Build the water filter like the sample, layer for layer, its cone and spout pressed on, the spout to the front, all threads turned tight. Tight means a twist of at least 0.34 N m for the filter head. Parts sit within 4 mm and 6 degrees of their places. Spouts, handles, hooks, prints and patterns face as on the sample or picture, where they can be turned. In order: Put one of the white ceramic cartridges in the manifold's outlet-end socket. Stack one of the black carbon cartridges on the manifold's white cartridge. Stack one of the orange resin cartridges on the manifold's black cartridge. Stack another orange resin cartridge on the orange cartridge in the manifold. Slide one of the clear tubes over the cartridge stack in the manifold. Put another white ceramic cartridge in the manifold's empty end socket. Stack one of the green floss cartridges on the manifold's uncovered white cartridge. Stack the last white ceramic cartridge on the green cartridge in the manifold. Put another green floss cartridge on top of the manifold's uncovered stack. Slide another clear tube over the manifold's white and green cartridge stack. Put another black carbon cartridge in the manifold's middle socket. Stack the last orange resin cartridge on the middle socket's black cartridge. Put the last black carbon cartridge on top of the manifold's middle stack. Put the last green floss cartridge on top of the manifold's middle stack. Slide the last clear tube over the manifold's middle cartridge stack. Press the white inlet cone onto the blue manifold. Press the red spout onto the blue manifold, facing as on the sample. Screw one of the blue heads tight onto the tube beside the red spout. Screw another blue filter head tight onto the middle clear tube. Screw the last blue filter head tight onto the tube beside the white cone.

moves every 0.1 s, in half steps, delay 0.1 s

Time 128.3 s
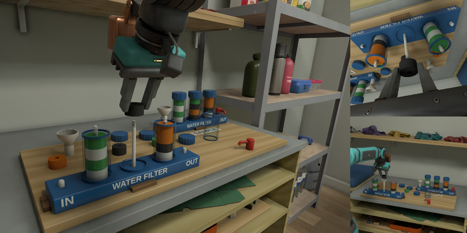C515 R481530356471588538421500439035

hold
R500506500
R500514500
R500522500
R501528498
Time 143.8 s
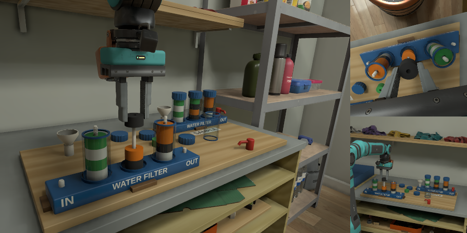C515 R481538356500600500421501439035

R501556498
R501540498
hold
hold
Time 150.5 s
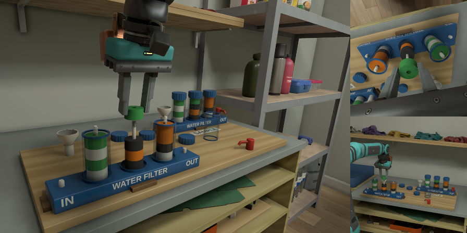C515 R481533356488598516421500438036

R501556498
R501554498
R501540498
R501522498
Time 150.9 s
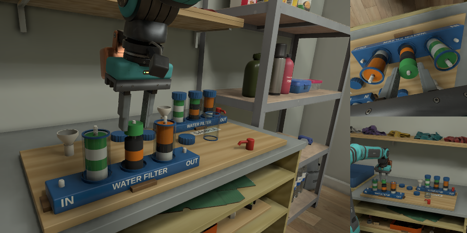C515 R481540356488598516421500438036

hold
R501502498500502500500
hold
hold
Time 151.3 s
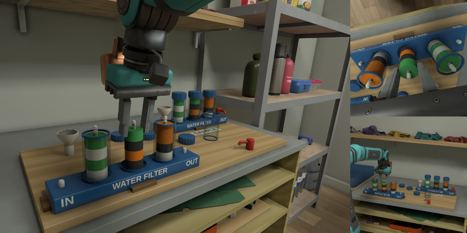C515 R481542356488598516421500439036

R501498498500500500500
R501498498500500500522
hold
hold
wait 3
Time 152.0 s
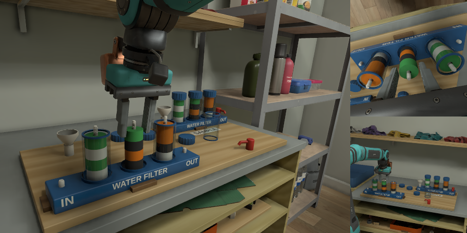C515 R481542356488598516421500439053

R503494500
R503474502
R510450510
R529438535
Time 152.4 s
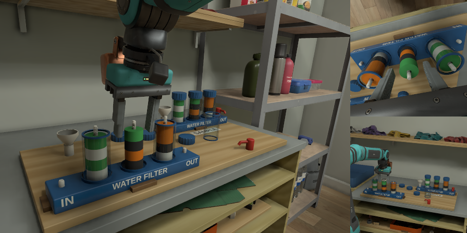C515 R481541356488598516421500439058

R549440564
R568460588
R579484604
R584502611
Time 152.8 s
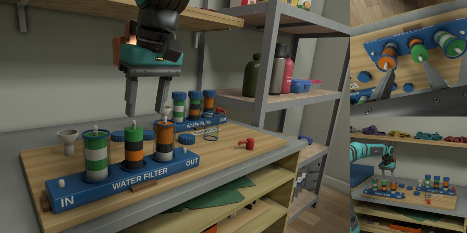C515 R489533366487598516421500439058

R587512613
R587518613
R587518613
R587520613
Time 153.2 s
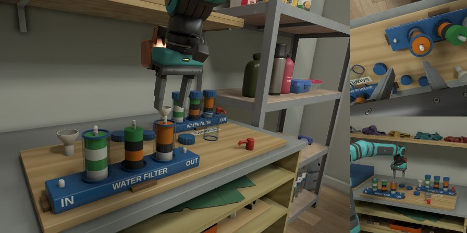C515 R501534383487598515421499439058

R587520613
R587520613
R587520613
R587520613
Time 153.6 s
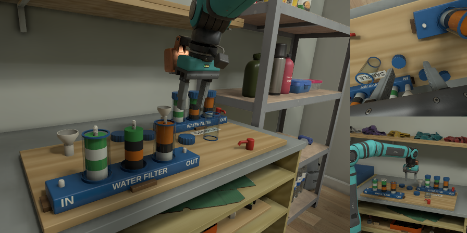C515 R515538401487598515421499439058

R585520609
R578518601
R567514587
R546510558
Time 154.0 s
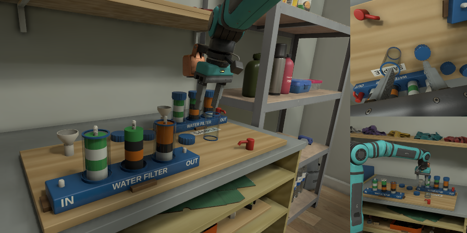C515 R528541418487598515421499439058

hold
R510500510
hold
hold
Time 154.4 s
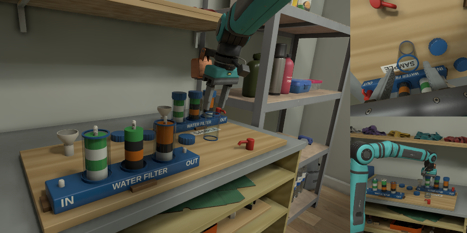C515 R532542424487598515421500439058

hold
R500516497
R498534496
R498546496
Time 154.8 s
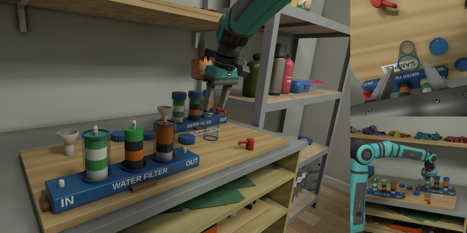C515 R532544424488598516421500439058

R498542496
R500526497
hold
hold
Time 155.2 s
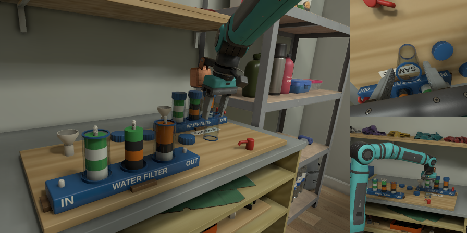C515 R532550424488598516421500439058

hold
hold
R500498497500500500486
hold
hold
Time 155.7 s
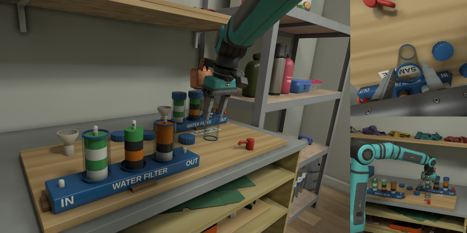C515 R532550424488598516421500439047

hold
R496486492
R489464481500500500495
R474442462
R455430435
